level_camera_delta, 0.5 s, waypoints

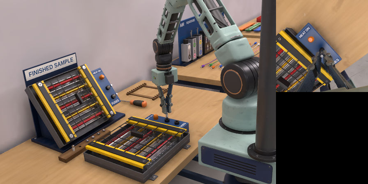R 75 605 1355, 0 100 -1, 90 0 44, 9. Base. Camera 714, -3 36 93, 100 8 0

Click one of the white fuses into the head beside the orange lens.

R499513501500500500492
